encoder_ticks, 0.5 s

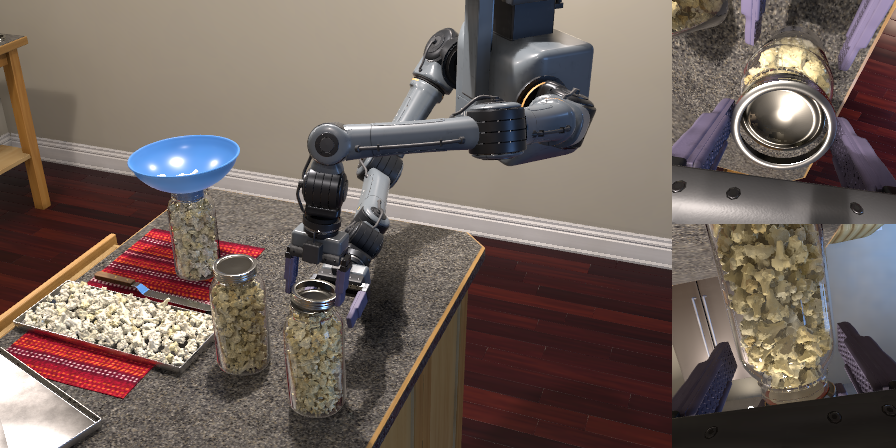R joints 43 -9 -67 67 5 -26 36, 590 296 171, 68 69 -26, -71 70 0, 94. L joints 111 37 -115 72 -77 14 172, 625 337 257, 15 2 -99, -74 66 -10, 88. Torso joints 615. Base. Camera 1053 1616 1124, -31 -83 -47, -93 37 -4
2532,1942,1284,2807,2103,1755,2461,94,3314,2472,735,2863,1171,2206,4008,88,615,0,0,2048

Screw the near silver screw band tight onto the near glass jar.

2540,1929,1288,2782,2099,1766,2463,94,3299,2459,735,2833,1177,2207,3994,78,615,0,0,2048
